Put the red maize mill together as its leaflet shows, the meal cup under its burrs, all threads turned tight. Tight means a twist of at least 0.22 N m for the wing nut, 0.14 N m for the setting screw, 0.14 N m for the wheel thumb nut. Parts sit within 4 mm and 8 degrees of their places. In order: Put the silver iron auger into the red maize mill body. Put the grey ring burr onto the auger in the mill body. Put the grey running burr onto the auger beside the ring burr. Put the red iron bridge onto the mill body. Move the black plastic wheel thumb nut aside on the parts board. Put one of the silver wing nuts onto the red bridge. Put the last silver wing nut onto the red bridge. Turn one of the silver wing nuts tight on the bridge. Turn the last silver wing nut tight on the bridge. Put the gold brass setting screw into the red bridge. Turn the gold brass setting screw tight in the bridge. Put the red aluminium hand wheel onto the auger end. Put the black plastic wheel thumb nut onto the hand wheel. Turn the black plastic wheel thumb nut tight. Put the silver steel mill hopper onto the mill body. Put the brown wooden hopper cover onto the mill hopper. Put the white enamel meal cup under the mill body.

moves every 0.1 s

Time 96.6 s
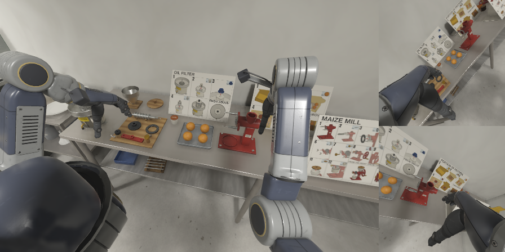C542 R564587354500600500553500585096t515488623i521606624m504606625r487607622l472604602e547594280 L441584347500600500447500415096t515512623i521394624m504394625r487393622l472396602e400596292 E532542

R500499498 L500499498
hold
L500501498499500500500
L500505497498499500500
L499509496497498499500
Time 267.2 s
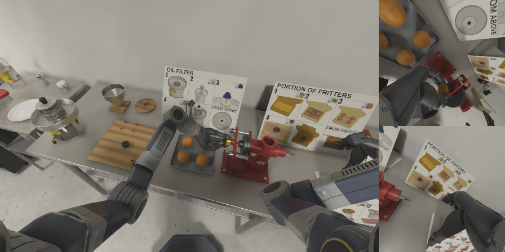C550 R620614311500600500543500590096t515488623i521606624m504606625r487607622l472604602e565622282 L538635344597500474495403478021t516471624i523436625m506434625r491460559l479460554e456625280 E500550

L499498498553500486500t502472489i498514495m499515493l500499498
L499498498549500487500
L499498498543500488500m500516493r499499499l500499499
L499499498539500489500l500499499
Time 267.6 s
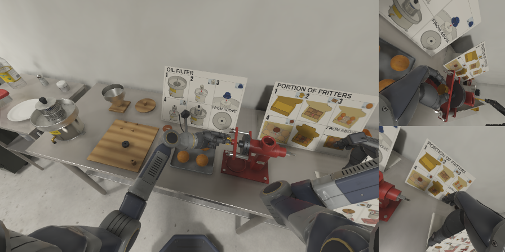C550 R620614311500600500543500590096t515488623i521606624m504606625r487607622l472604602e565622282 L538634343596501474478445420020t516470623i523436625m505434625r490459557l479459552e452632264 E500550

L499499498536500490500t501472489r499499499
L499499498534500490500
L499499499533500490500t501476491i499512496m500513494r500499499
L499499499534500491500t501490497i500505499m500506498r500499500
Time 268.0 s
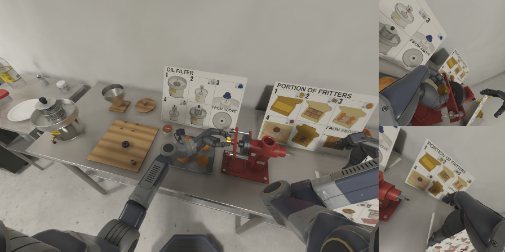C550 R620614311500600500543500590096t515488623i521606624m504606625r487607622l472604602e565622282 L538634343596500474474496404020t515471624i523436624m505434625r490458556l478458551e452633260 E500550

L499499499535499491500t501500500i500499500m500499500r500500501
L499499499534499491500t501501500i499498500m500498500
L499499499512499496500t500502500i499496500m500497500r500501500
L500500499483500504500t499502500m500497500
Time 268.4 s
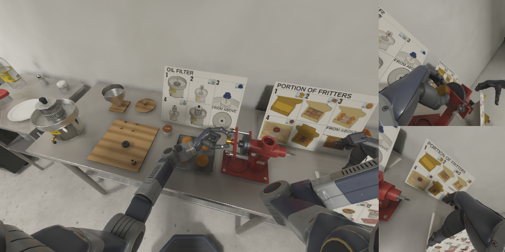C550 R620614311500600500543500590096t515488623i521606624m504606625r487607622l472604602e565622282 L538634343597500475476535409026t516474624i523434625m505432625r490458557l478458551e455632263 E500550

L499500499468501509500i500499500m500499500
L499498499466500509500
L499499500467499509500t500502500i501499500m501500500r500502502l500501501
L499499500467500508500m501499500r500501506l501502505
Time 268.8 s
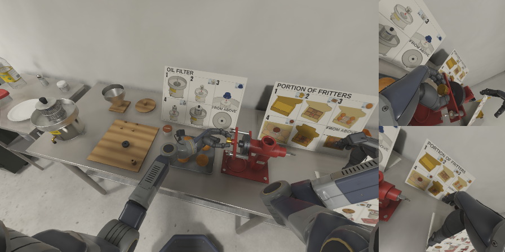C550 R620614311500600500543500590096t515488623i521606624m504606625r487607622l472604602e565622282 L539634343597501474474485404029t516475624i523432625m505431625r490459557l478459551e451633260 E500550

L499499500465500509500
L500499500463500510500i500499500r500500504l500501503
L499500501460499510500r500500502l500500502
L499500500455500512500r500500502
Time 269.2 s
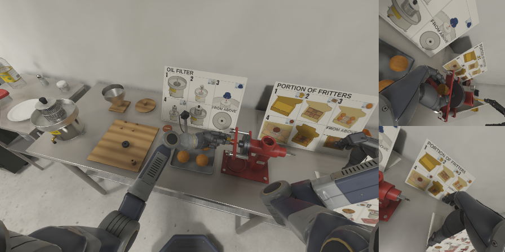C550 R620614311500600500543500590096t515488623i521606624m504606625r487607622l472604602e565622282 L539634344597500474481434428031t516476624i523431625m506430625r490460563l478461556e451631266 E500550

L499501500450500513500r500500502l500500502
L499500500448500514500i500499500r500500502
L500500499447501514500t499498500i500501500m500503500r500500502l501501502
L500499499449501513500t499496500i500503500m500504500
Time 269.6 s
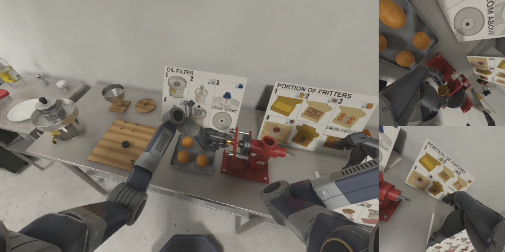C550 R620614311500600500543500590096t515488623i521606624m504606625r487607622l472604602e565622282 L538635344597500475497401485031t515476624i523430625m506430625r490460565l478461558e457622285 E500550

L500499499452500512500m500504500
L500499498466500509500t500497500i500503500m500504500
L499498498485501504500t500502500i500503500m500499500
Li500503501
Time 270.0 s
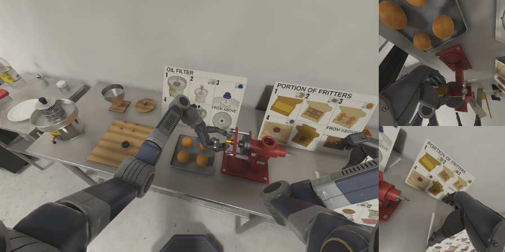C550 R619614311500600500543500590096t515488623i521606624m504606625r487607622l472604602e565622282 L538635344597501474512411544025t515474624i523434625m506433626r490460566l479461559e462611296 E500550

Li500500501
Lt502487498i499504499m500508498r500500499l500499499
Lt503474492i499510496m499513495r500500497l500500498
L499499499508500498500t503475492i499511496m499513495l501500497
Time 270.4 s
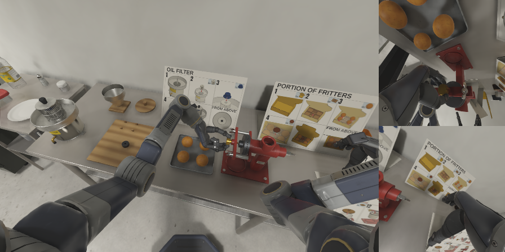C550 R620614311500600500543500590096t515488623i521606624m504606625r487607622l472604602e565622282 L538635344597500474512411544022t515471624i523435625m506434625r490460565l479461558e462611296 E500550

L499499499527500493500t502479493i499510497m500511496r500500497l501500497
L499499499542500488500t502480494r500500497
L499499498549499486500t501479493i498510497m500512496r500500497l500500498
L499499499552499486500t502475491i498511496m500513495r500500497l500500498
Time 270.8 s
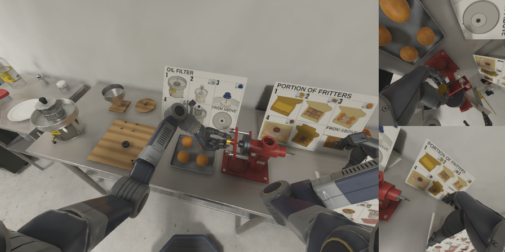C550 R620614311500600500543500590096t515488623i521606624m504606625r487607622l472604602e565622282 L539635344597500474497400490021t516471624i524436625m506435625r490460561l479461555e457623283 E500550

L500498499552500486500t502473489i498512495m500514494l500499498
L499498499551500487500t502471487i498514495m500515493r500499497l500499498
L499498499547499488500t502471488i498513496
L499498499542499488500l500499499
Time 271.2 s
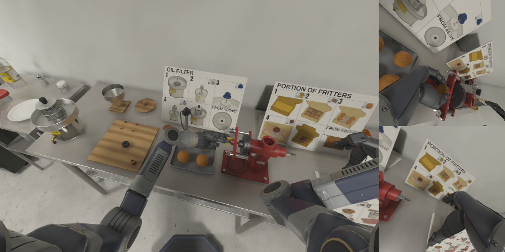C550 R620614311500600500543500590096t515488623i521606624m504606625r487607622l472604602e565622282 L539634344597501474480436425020t516470623i524436624m506434625r490459558l479460552e452631265 E500550

L499498499532500491500r500499499l500499499
L499498500516499496500
hold
Lr499499499l500499499
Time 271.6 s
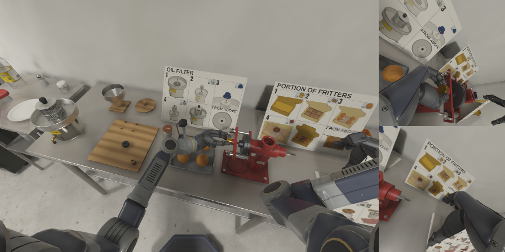C550 R620614311500600500543500590096t515488623i521606624m504606625r487607622l472604602e565622282 L538634343597501475477462410020t515470623i524436625m506434625r490458557l478459551e451633261 E500550

hold
L499498500506501498500
L499498499520501494500
L499498499530500492500
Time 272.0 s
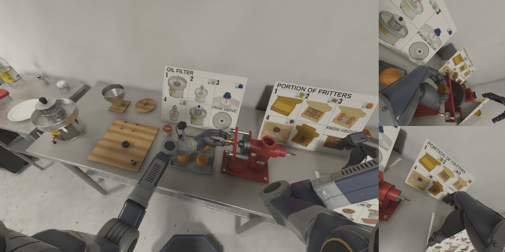C550 R620614311500600500543500590096t515488623i521606624m504606625r487607622l472604602e565622282 L538634343597500474475476406020t515470623i524436625m506434625r490458556l478458551e451633260 E500550

L499498499528499493500
L499498499516499495500
L499498500506500498500
hold
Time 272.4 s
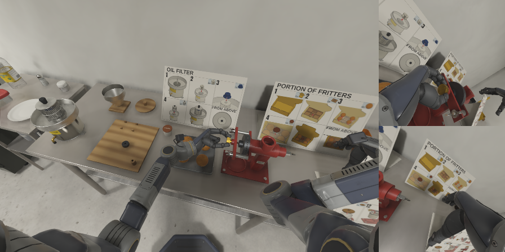C550 R620614311500600500543500590096t515488623i521606624m504606625r487607622l472604602e565622282 L538634343597500475475503403020t515470623i524436625m506434625r490458556l478458551e452633259 E500550

hold
L499498499515501496500
L499499499530501492500
L499498499533500491500
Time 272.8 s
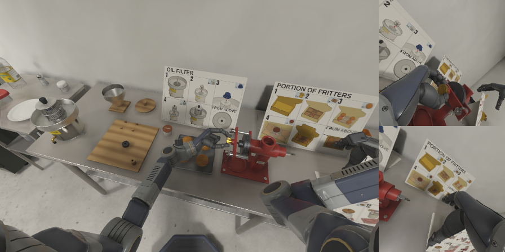C550 R620614312500600500543500590096t515488623i521606624m504606625r487607622l472604602e565622282 L538635343597500474474519405020t515470623i524436625m506435625r490458556l478458551e454632262 E500550

L499498499521499494500
hold
hold
hold
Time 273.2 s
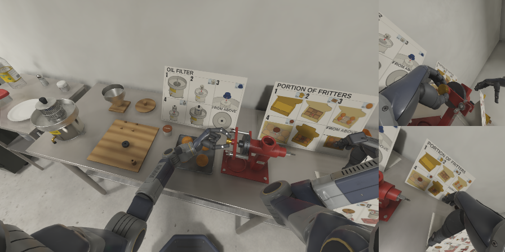C550 R620614311500600500543500590096t515488623i521606624m504606625r487607622l472604602e565622282 L538635343597500475477543413021t515471624i524436625m506435625r490457556l478458551e456631264 E500550

Lt501477492i498509497m500512496r500499500
Lt500492498i499503499m500504499r500499500
Lt500501500i500499500m500499500r500501500
Lt500502500i500498500m500498500r500501500
Lt500502500i500496500m500496500
Lt501501500
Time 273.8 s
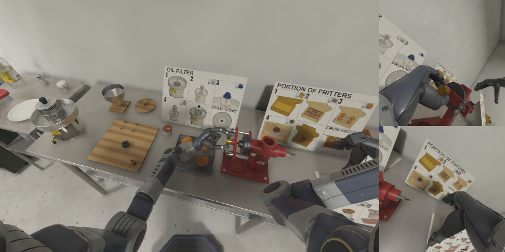C550 R620614311500600500543500590096t515488623i521606624m504606625r487607622l472604602e565622282 L538634343597500475477543413028t515475624i524433625m506432625r490458556l478458551e456631264 E500550

Lm500499500
Lt501501499
L499499499498500501500
L499500499485501504500
L499500499472501507500t500501500r500501502l500501501
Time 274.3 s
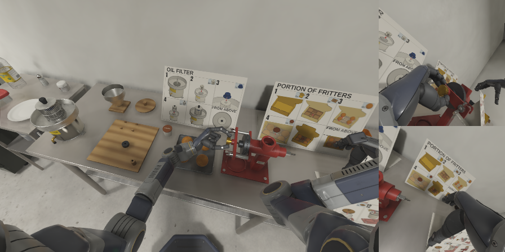C550 R620614311500600500543500590096t515488623i521606624m504606625r487607622l472604602e565622282 L538634343597500474476539411029t516476623i524432625m506431625r490458556l478458551e455632263 E500550

L499499499466500509500t499501501i500499500m500499500r500500504l500501503
L499498499466499509500r500501503l501502506
L499498499467499508500i500498501r500501506l500501504
L500499500466500508500l500500502
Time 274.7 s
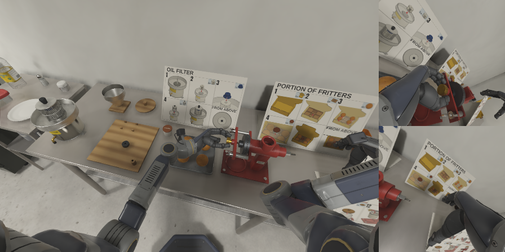C550 R620614311500600500543500590096t515488623i521606624m504606625r487607622l472604602e565622282 L539634343597500474474489404031t515477624i524431625m506430625r490459560l478460555e451633259 E500550

L500500500464501509500r500500504l500500502
L499500500462500510500r500500502
L498500501465499510500r500500502
L498500500479499506500l501500501
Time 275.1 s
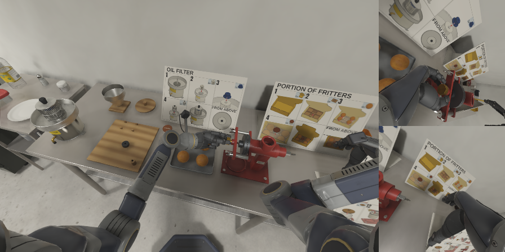C550 R620614311500600500543500590096t515488623i521606624m504606625r487607622l472604602e565622282 L538634344597500475481433428032t515477624i524430626m506430625r490460565l478460558e452631266 E500550

L499500499493500502500l501500501
hold
Lt500496500i500506499m500504500l500501501
Lt500491501i500509500m500508501l500501501
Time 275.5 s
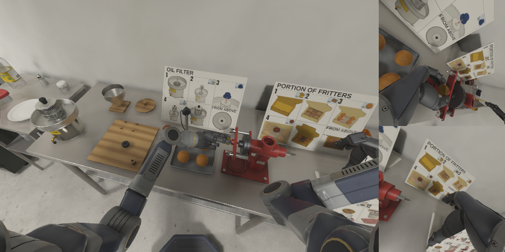C550 R620614311500600500543500590096t515488623i521606624m504606625r487607622l472604602e565622282 L538634344597500475483428433030t515476624i524431625m506431625r490460566l479460559e452631267 E500550

Lt501491498i499505499m500503499r500500499
Lt502482494i498508497m500507496r500500497l500499498
Lt503471488i498513495m500513493l501500497
Lt503471488i498514495m500514494r500500497l501499497
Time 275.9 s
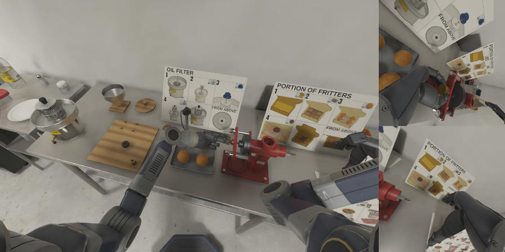C550 R620614311500600500543500590096t515488623i521606624m504606625r487607622l472604602e565622282 L539634344597500475483428432021t515471624i524435625m506434624r490460564l479461557e452631268 E500550

L498499500503500499500t503470488i498516495m499516494r500500497l501499498
L499499500518500495500m499516494r500500497l501499498
L499499499533500491500r500500497l500500498
L498499498531500492500i498513495r500500497l500500498
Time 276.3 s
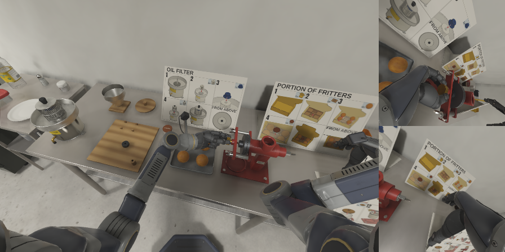C550 R620614311500600500543500590096t515488623i521606624m504606625r487607622l472604602e565622282 L539634344597500474478449417020t515470624i524437625m505435625r490460560l479460554e451632263 E500550

L498499499516500496500
Li497514495r500499498l500499498
hold
hold
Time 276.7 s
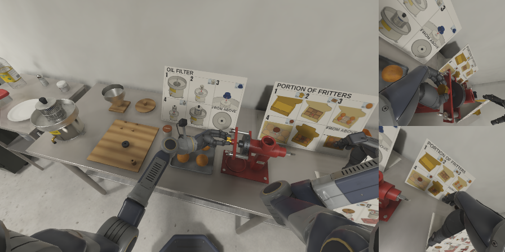C550 R620614311500600500543500590096t515488623i521606624m504606625r487607622l472604602e565622282 L538634344597500474476462410020t515470624i524437625m505435625r490459557l478459552e451633261 E500550

L499499499514500496500r500499499l500499499
L499499498528500492500
L499499498532500492500
L499499499522499495500r499499499
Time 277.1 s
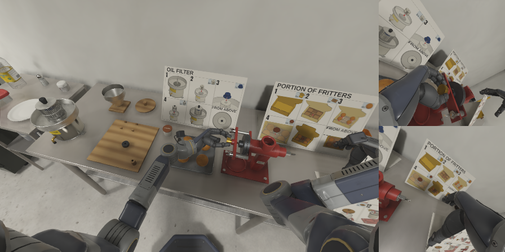C550 R620614311500600500543500590096t515488623i521606624m504606625r487607622l472604602e565622282 L539634343597500474474499403020t515470624i524437625m505435625r490458557l478458551e451633260 E500550

L499499499509499497500
L498499500502500499500
hold
L499499500501500500500
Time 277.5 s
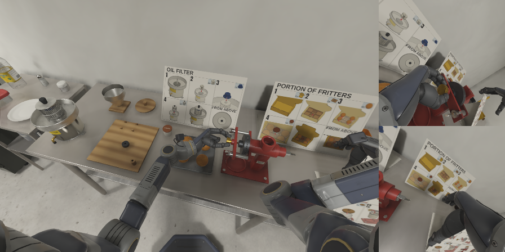C550 R620614312500600500543500590096t515488623i521606624m504606625r487607622l472604602e565622282 L538634343597500474474503403020t515471624i524437625m505435625r490458556l478458551e452633260 E500550

L499499499512500497500
L499499499526501493500
L499499499533500491500
L498499499524499494500
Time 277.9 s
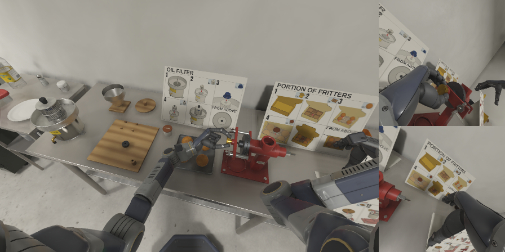C550 R620614311500600500543500590096t515488623i521606624m504606625r487607622l472604602e565622282 L538634343597500474476539411020t516471624i524437625m505435625r490458556l478458551e455632263 E500550

hold
L499498500502500499500
hold
Lt501469487m501514494r500499500
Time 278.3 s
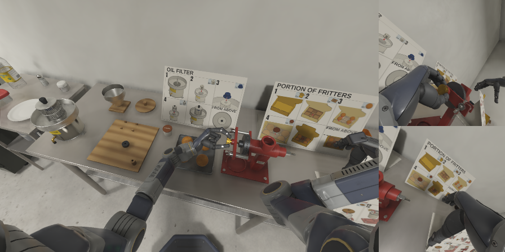C550 R620614311500600500543500590096t515488623i521606624m504606625r487607622l472604602e565622282 L538634343597500475477543413020t516471624i524437625m505435625r490458556l478458551e456631265 E500550

Lt501474490i498511496m501512495
Lt500489497i499505499m500505498
Lt500501500i500499500m499500500r500501500
L498499499t500501500i500498500m499498500
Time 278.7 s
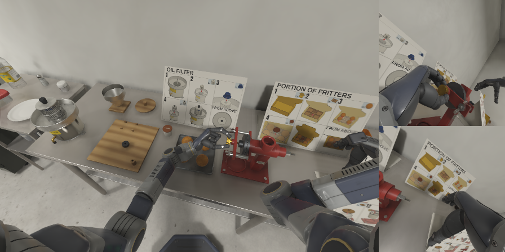C550 R620614311500600500543500590096t515488623i521606624m504606625r487607622l472604602e565622282 L538634343597500475477543413023t515474624i524437625m505434625r490458556l478458551e456631265 E500550

Lt501502500i500496500m500497500
Lt501502500i500496500m500496500
hold
Lm500499500
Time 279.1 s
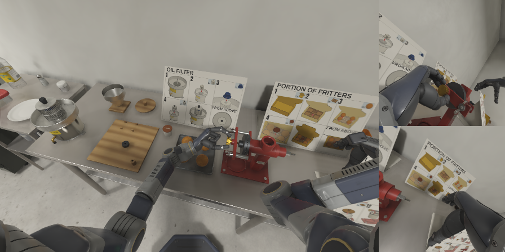C550 R620614311500600500543500590096t515488623i521606624m504606625r487607622l472604602e565622282 L538634343597500475477543413029t516476624i524432625m505430625r490458556l478458551e456631265 E500550

L500499498499500500500t500502500i500499500m501500500r500502502l500500502
L500499499488500503500t499501500i500498500r500501506l501502505
L500499499474501507500l501503504
L499499499467501509500m501499500r500500503l501502504
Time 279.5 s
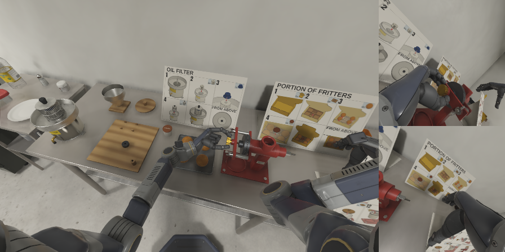C550 R620614311500600500543500590096t515488623i521606624m504606625r487607622l472604602e565622282 L539634343597500474475524406031t515477624i524431625m506430625r490459561l479460555e454632261 E500550

L498499499466500509500r500500502l500500503
L499499500466499509500r500500502l500500503
L499499501467499508500r500500502
L499499500465500509500r500500502
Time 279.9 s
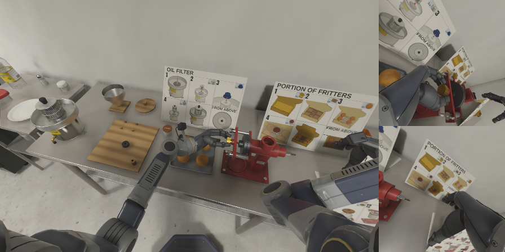C550 R620614311500600500543500590096t515488623i521606624m504606625r487607622l472604602e565622282 L539634343597500474476466409032t515477624i524430625m506429625r490460564l478461559e450633260 E500550

L499500500462500510500r500500502
L499500501463499510500l500500501
L499500500476500507500
L499499499491500503500
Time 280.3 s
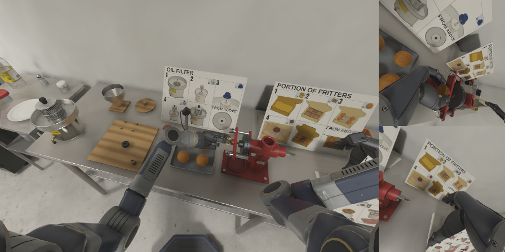C550 R620614311500600500543500590096t515488623i521606624m504606625r487607622l472604602e565622282 L538634344597501475483428432032t515477624i524430625m506429625r490460566l478461560e451631267 E500550

L499499499
Lt500497500i500501500m500502500
Lt500489500i500510500m500511500
hold
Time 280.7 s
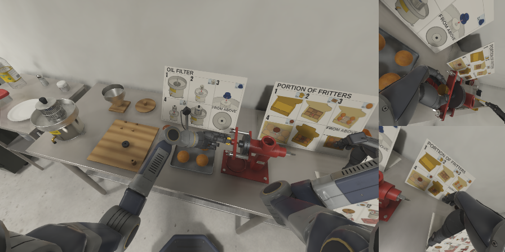C550 R620614311500600500543500590096t515488623i521606624m504606625r487607622l472604602e565622282 L538634344597501475483428433025t515473624i524433625m507432625r490460566l478461560e451631268 E500550

Lt500499499i500498500m500500499
Lt501487495i499500498m499504496r500500498l501500498
Lt503474490i498507497m499510495r500500497
L499500499502500499500t504470488i498513496m499514494r500500497l501500497
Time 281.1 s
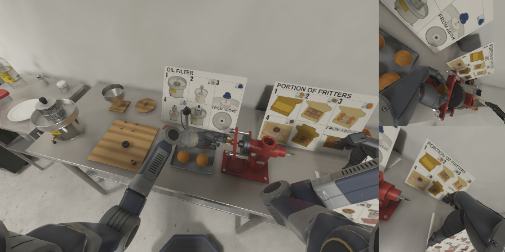C550 R620614311500600500543500590096t515488623i521606624m504606625r487607622l472604602e565622282 L539634344597501475483429432021t515470623i524435624m506433624r490460564l479461558e451631268 E500550

L498500499515500496500r500500497
L499500499530500492500t503473489m500515494r500500497l501500498
L499499499532500491500t502471488i498513496m500515494r500500497l501500498
L498499500519500495500t501471488m500515494r500500497l500500498
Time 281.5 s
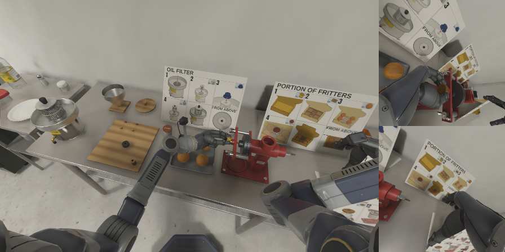C550 R620614312500600500543500590096t515488623i521606624m504606625r487607622l472604602e565622282 L539634343597500474476460411020t517469623i524435624m505434624r490460560l479461555e451632262 E500550

L498499500l500500498
L498499500501499499500t499473489i498512496m501514495r500499497l500500498
Lt499471488i498513496l500499498
Lm500515494
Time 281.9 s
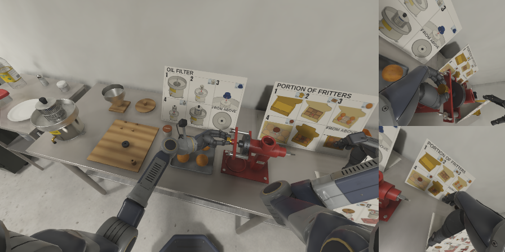C550 R620614312500600500543500590096t515488623i521606624m504606625r487607622l472604602e565622282 L538634343597500475477462410020t517470624i523436624m506434625r490459557l479460552e450633261 E500550

L499499500505500499500m500515494r500499499l500499499
L499499499517501495500l500499499
L499499499528501492500
L499499499530500492500t498471488r499499499l500499499
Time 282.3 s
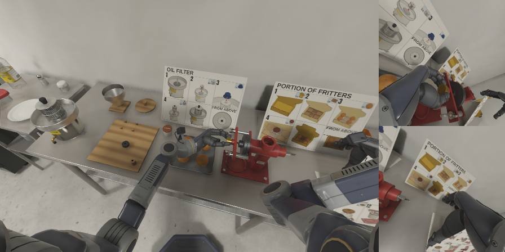C550 R620614311500600500543500590096t515488623i521606624m504606625r487607622l472604602e565622282 L539634343596500474474485405020t518470624i523436624m505435624r490458557l478459551e451633260 E500550

L498498499520499495500
hold
Lt495470487r500499500
hold
Lt496478492i499509497m500511496
Lt498492498i500503499m500504499
Lt500501500i500499500m500499500r500501500
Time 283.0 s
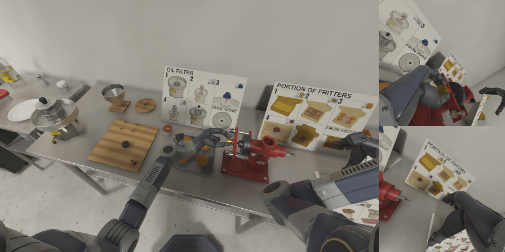C550 R619614311500600500543500590096t515488623i521606624m504606625r487607622l472604602e565622282 L538634343597500474474502403019t519470624i523436624m505435625r490457556l478458551e451633260 E500550

Lt500502500i500498500m500498500
Lt500503500i500497500m500497500
Li500497500
Li500499500
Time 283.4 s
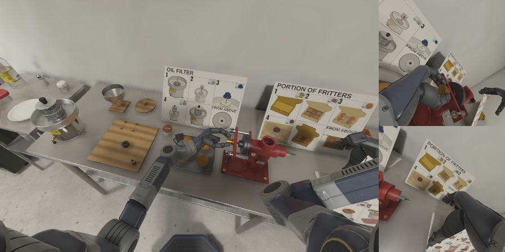C550 R620614311500600500543500590096t515488623i521606624m504606625r487607622l472604602e565622282 L538634343597500475475503403026t519473624i523434624m505431625r490458556l478458551e451633260 E500550

Lt499503500i500499500r500501502l500501501
L500500499498500500500t497503500i500498501m501499500r500501506l501502505
L500500499487500503500r500501506l500501504
L500499499474500507500r500501503l501502504
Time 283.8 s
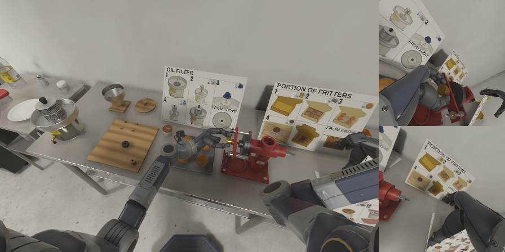C550 R620614311500600500543500590096t515488623i521606624m504606625r487607622l472604602e565622282 L539634343597500474474488404031t516476624i523431625m506430625r490459562l478460555e451633260 E500550

L499499499467500509500t499501500i500499500r500500502l501502503
L499499500465500509500r500500502l501501503
L498499501463500510500t499500500r500500502
L499500500460500511500r500500502
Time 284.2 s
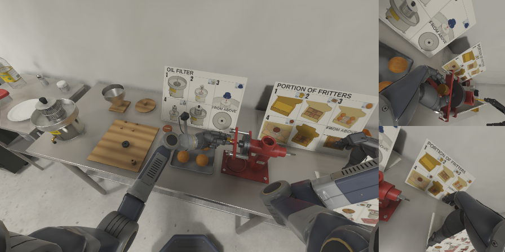C550 R620614311500600500543500590096t515488623i521606624m504606625r487607622l472604602e565622282 L538634344597500474480437425032t516477624i523430625m506430625r490460564l479461558e450632264 E500550

L499500500462499510500r500500502l500500501
L499500500477500506500l500500501
L499499499492500502500
hold
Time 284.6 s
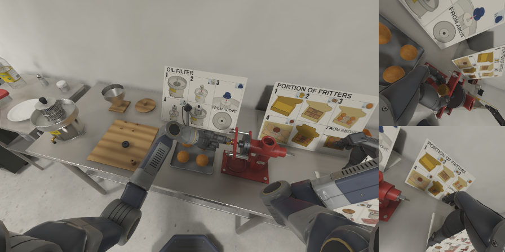C550 R620614311500600500543500590096t515488623i521606624m504606625r487607622l472604602e565622282 L538634344597500475486417446032t515477624i523430625m506430625r490460566l479461559e452629272 E500550

Lt500496500i500505500m500505500
Lt500489500i500511500m500511500
Lt500497500i500502500m500501500
Lt501489497i499504498m500504497r500500498l500499499
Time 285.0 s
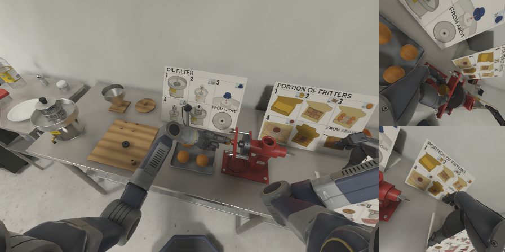C550 R620614311500600500543500590096t515488623i521606624m504606625r487607622l472604602e565622282 L538635344597500475486417446024t515473624i523434626m506433626r490459566l479461559e452629272 E500550

Lt502477491i499509496m499510494r500500497l501500497
Lt503471488i498513495m499514494r500500497l501500497
L499499499504500499500r500500497l501499497
L499500500518500495500t503472489i498515495m500517494r500500497l501500498
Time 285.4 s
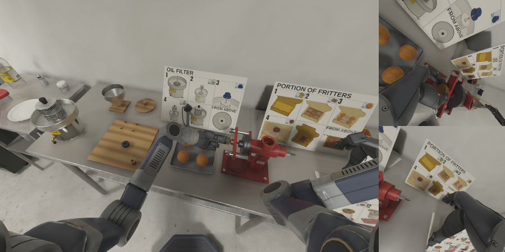C550 R620614311500600500543500590096t515488623i521606624m504606625r487607622l472604602e565622282 L539634344597500474485421441020t516469623i523435625m505434624r490459562l479460555e452629271 E500550

L499499499531500492500r500500497l500500498
L499498499537500490500t501471488m500515494r500500497l500500498
L499498499534500491500t497471488l500500498
L498499499521499495500r500499497l500499498
